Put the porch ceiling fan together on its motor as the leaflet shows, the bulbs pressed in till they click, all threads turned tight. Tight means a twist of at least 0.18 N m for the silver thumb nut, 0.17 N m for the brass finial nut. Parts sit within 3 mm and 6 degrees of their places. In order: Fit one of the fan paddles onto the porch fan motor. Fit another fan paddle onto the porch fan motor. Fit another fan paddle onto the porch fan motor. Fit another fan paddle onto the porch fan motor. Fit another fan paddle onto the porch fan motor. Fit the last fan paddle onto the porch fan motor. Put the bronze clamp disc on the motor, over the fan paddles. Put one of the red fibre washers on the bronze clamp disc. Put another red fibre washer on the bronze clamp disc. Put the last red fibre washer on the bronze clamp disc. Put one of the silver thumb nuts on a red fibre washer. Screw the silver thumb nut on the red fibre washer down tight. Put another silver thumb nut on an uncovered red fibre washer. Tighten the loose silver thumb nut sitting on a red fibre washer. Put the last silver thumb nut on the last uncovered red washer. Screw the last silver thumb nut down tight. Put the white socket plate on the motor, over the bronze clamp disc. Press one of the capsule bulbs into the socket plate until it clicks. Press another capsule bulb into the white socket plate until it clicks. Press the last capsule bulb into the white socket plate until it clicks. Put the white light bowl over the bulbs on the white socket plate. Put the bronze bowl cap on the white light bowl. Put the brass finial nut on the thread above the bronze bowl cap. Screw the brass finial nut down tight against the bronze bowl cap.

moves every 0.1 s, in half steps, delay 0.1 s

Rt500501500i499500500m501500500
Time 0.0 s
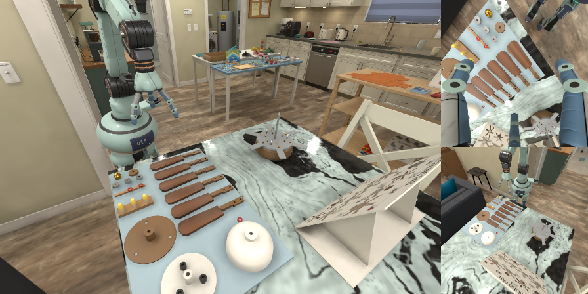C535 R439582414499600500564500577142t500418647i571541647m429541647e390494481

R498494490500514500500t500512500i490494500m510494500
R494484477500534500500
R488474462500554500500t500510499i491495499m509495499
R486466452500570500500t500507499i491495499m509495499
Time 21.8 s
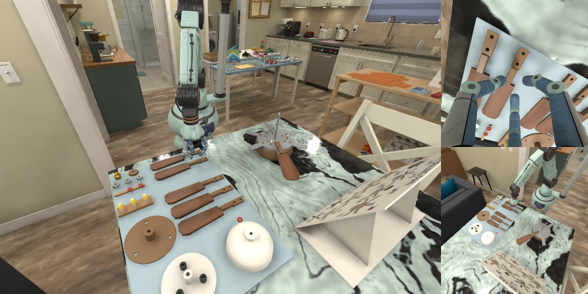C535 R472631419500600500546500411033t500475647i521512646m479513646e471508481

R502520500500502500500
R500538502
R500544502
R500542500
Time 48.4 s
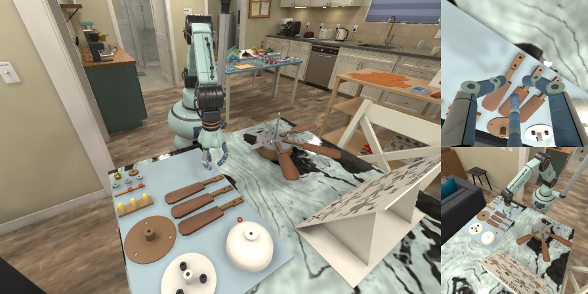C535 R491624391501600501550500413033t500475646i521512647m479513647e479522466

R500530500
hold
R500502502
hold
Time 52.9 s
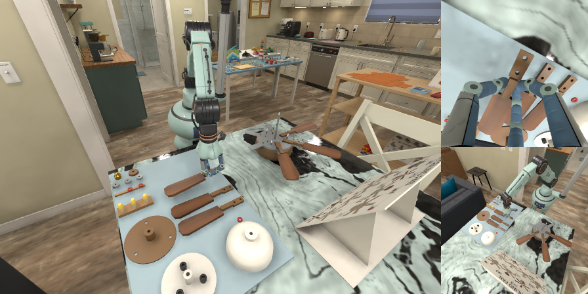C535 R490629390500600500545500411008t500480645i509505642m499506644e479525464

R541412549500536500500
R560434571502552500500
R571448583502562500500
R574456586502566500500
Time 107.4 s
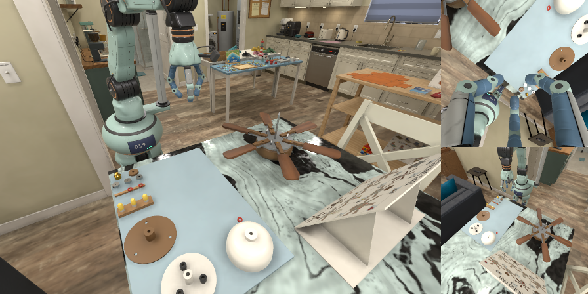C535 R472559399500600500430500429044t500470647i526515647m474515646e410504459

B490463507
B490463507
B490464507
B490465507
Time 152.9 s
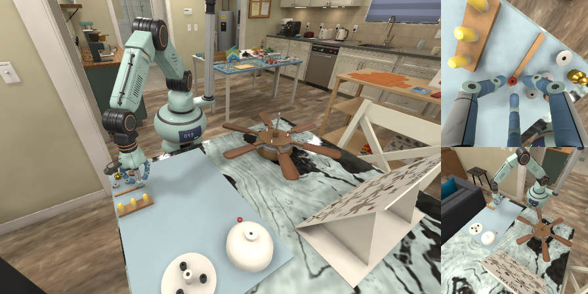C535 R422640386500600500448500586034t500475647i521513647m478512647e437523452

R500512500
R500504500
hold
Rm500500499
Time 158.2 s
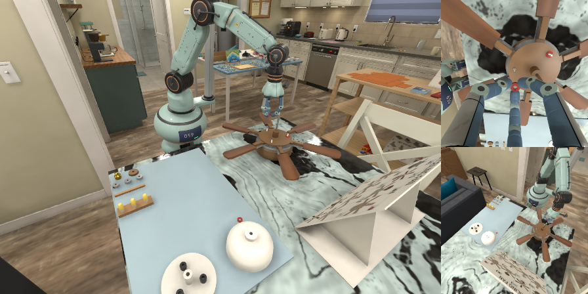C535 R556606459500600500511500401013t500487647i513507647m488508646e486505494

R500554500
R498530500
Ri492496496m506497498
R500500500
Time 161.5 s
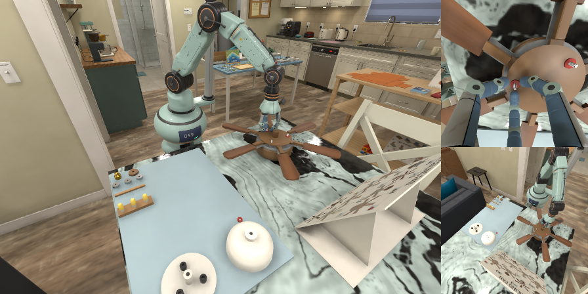C535 R556623459500600500511500401023t500480647i517509647m483509646e493511491

R500446500
R500420500
R500406502
R500404502
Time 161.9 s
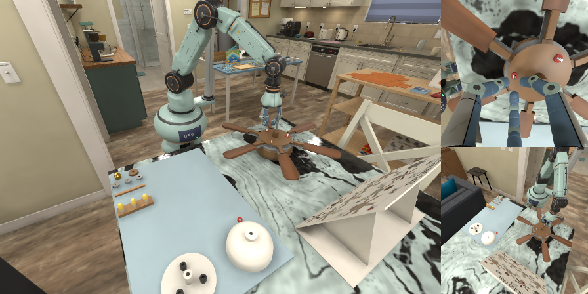C535 R556612459500600500511500401022t500481647i517509647m483509646e488507493

R503402503500504502500
R509398510500508502500
R519398524502516501500
R530398538502526500500
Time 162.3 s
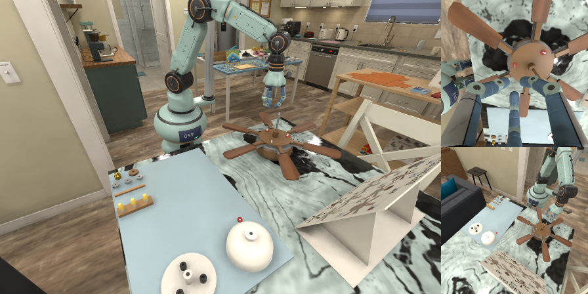C535 R557590460500600500508500400022t500481647i517509647m483509646e482502497

R540400550500536500500
R543406557500542502500
R540420552502538501500
R533442539502528500500
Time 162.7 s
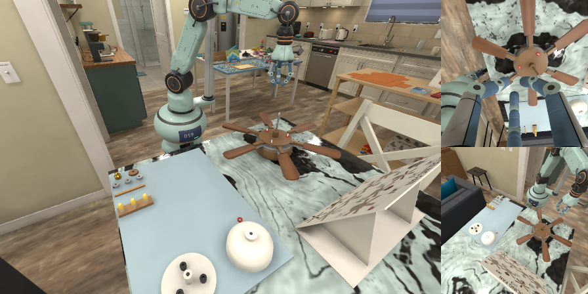C535 R565568470500600499483500401022t500481647i517509647m483509646e484502501

R518468520500516500500
R506490507
hold
R500502500
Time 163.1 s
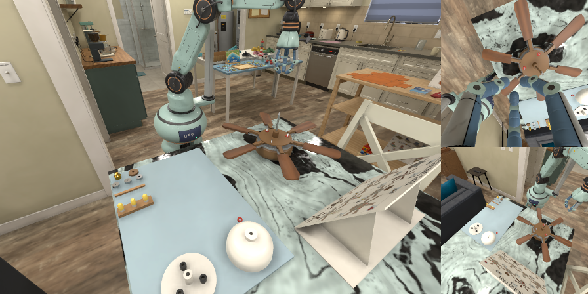C535 R569559476500600499470499405022t500481647i517509647m483509646e487503502

hold
B500495500
B499487500
B499479500
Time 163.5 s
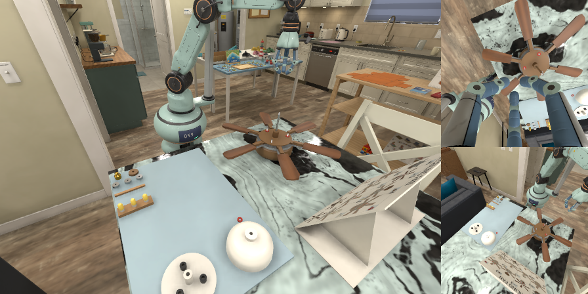C535 R569560475500600500470499405022t500481647i517509647m483509646e486503502

B499474500
B499473500
B499477499
B499483499
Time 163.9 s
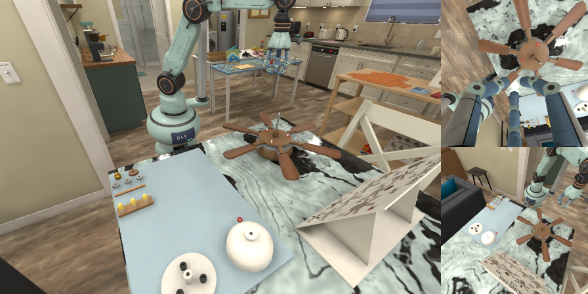C535 R558559469500600500470500405022t500481647i517509647m483509646e477503497

B499492500
B499498501
B499498501
B499494501
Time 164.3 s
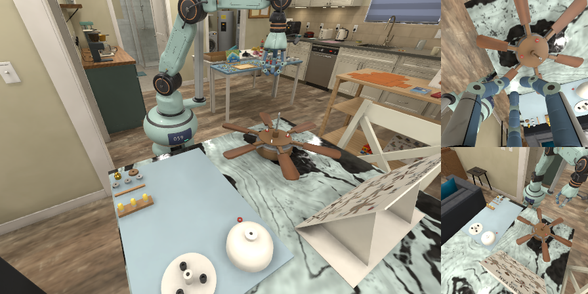C535 R555560468500600500470500405022t500481647i517509647m483509646e473503495

B498489502
B496486503
B495483504
B495480504
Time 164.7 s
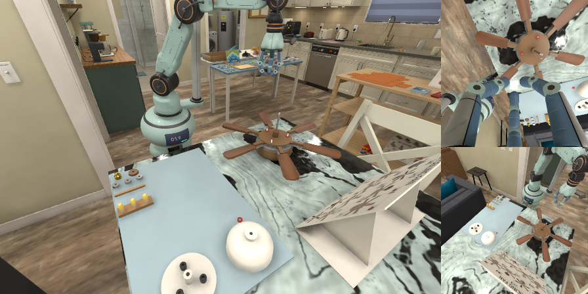C535 R550560467500600500471500404022t500481647i517509647m483509646e469503494

B495478505
B494476505
B493473506
B492470506
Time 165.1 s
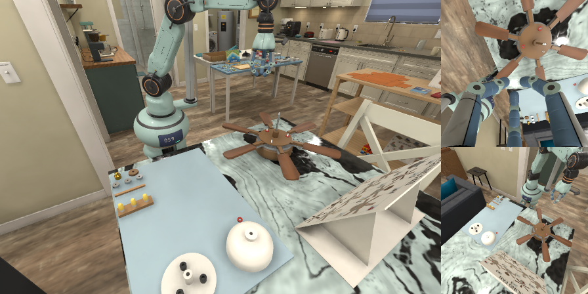C535 R541560466500600500472500404022t500481647i517509647m483509646e460503492

B492468507
B492467507
B492465508
B491464508
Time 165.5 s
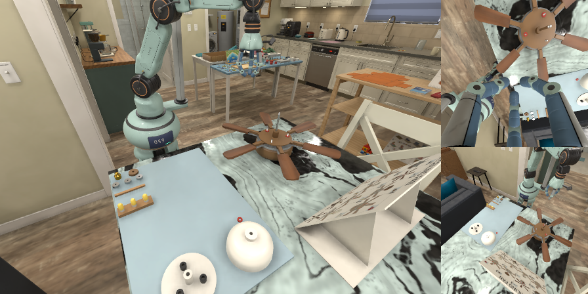C535 R528560464500600500474500403022t500481647i517509647m483509646e446503488

B491463508
B490463508
B490462508
B490461508
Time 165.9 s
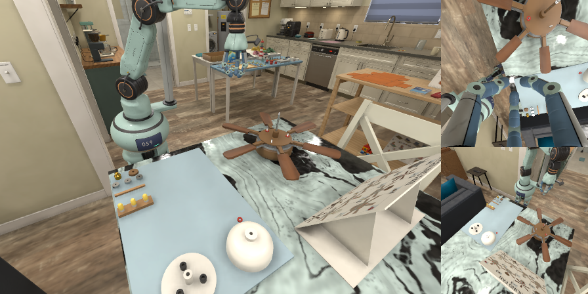C535 R513560462500600500477500403022t500481647i517509647m483509646e431503483

B491460509
B491461509
B490462508
B490463508
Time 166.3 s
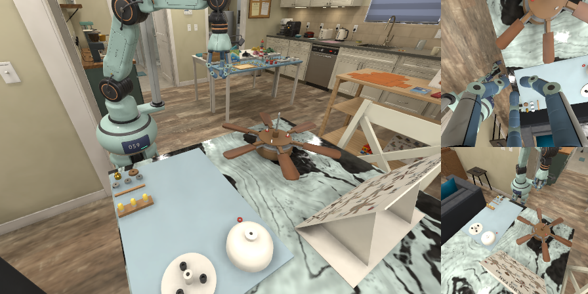C535 R497560458500600500479500402022t500481647i517509647m483509646e415503478

B491465508
B492465508
B492467507
B492469506
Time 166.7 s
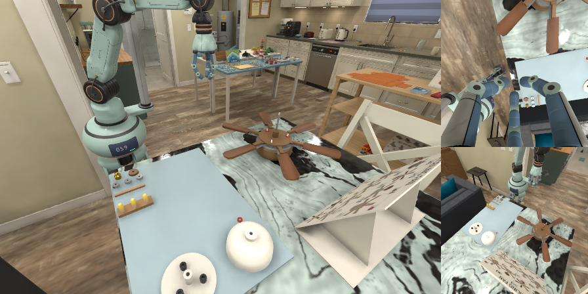C535 R483560455500600500482500402022t500481647i517509647m483509646e400503473

B492471506
B493473506
B494475506
B495477505
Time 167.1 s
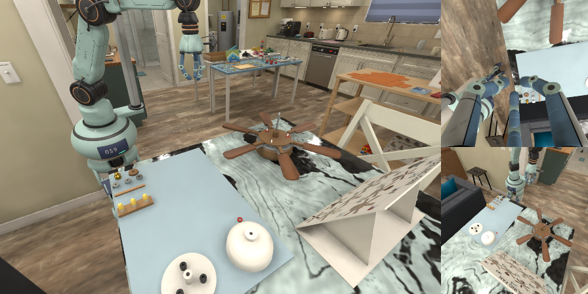C535 R471560452500600500483500401022t500481647i517509647m483509646e388503468

B495480504
B495483504
B496486503
B498490502
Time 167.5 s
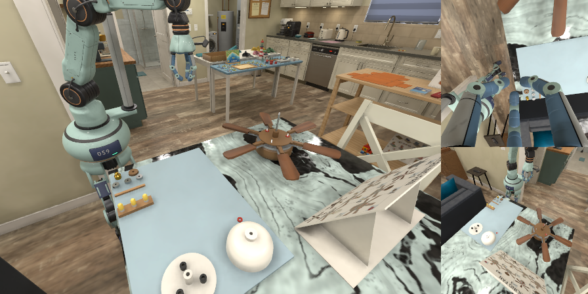C535 R464560450500600500485500401022t500481647i517509647m483509646e379503465

B498493501
B499496501
hold
B501497502
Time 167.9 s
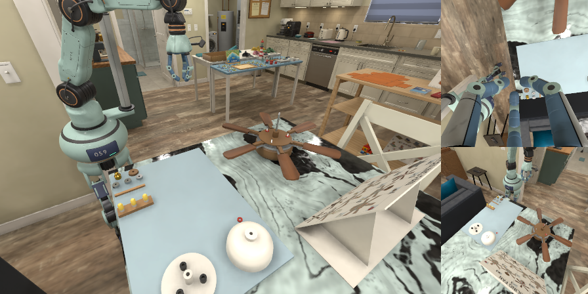C535 R461560450500600500485500401022t500481647i517509647m483509646e376503463

B502492503
B504486505
B505482507
B506478508
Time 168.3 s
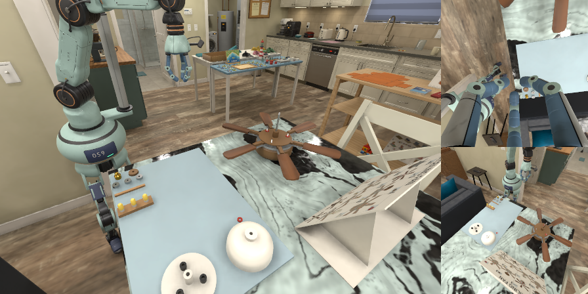C535 R459560448500600500486500401022t500481647i517509647m483509646e375503461

B506475509
B507472511
B509469513
B510467513
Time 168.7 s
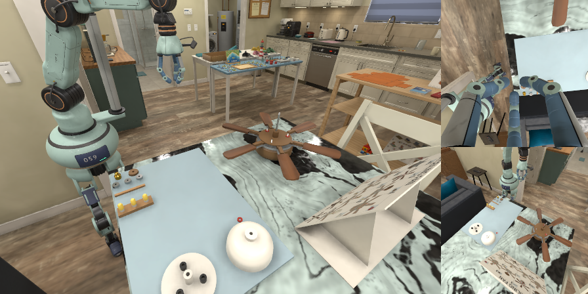C535 R453560442500600500489500401022t500481647i517509647m483509646e368503453

B510465513
B510464514
B510464514
B510463514
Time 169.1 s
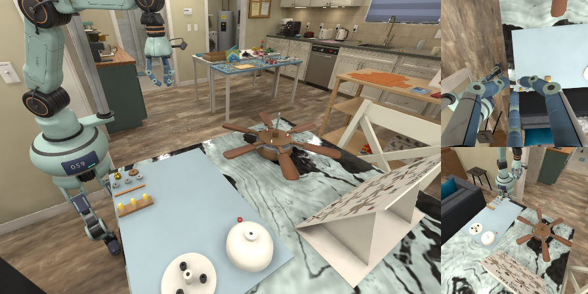C535 R445560433500600500493500400022t500481647i517509647m483509646e360503441

B510464514
B510466514
B509468513
B508470512
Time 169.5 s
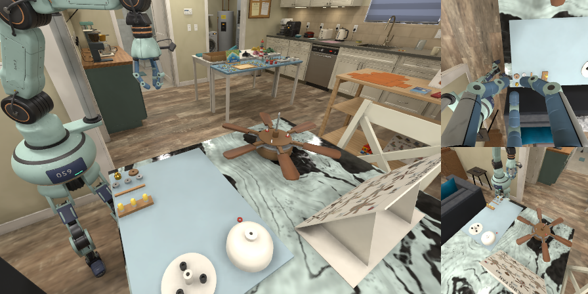C535 R438560424500600500498500400022t500481647i517509647m483509646e353503429

B507473510
B506476509
B506480508
B505485506
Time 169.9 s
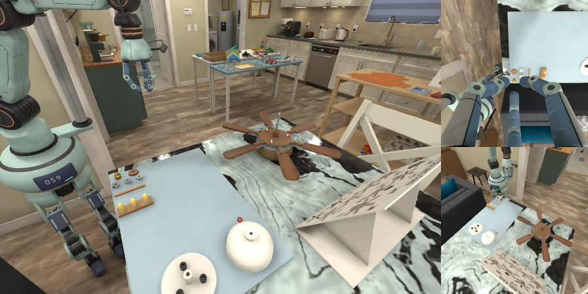C535 R432560418500600500501500400022t500481647i517509647m483509646e347503419

B503489504
B501493503
B501497501
B506498501
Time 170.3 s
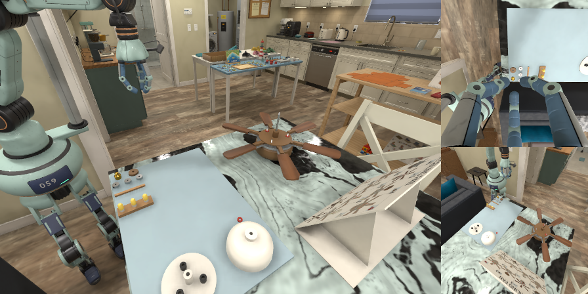C535 R431560415500600500502500400022t500481647i517509647m483509646e344503415

B513495503
B522490505
B530486507
B537483508
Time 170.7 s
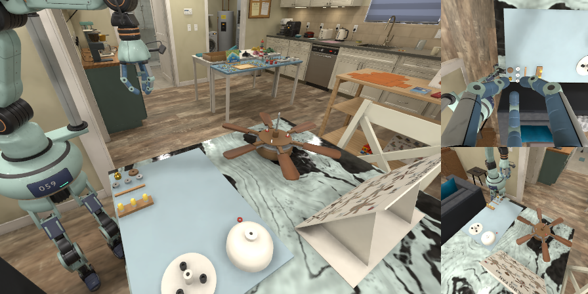C535 R434559411500600499503499400022t500481647i517509647m483509646e347503410

B544481510
B550479511
B554477512
B558475513
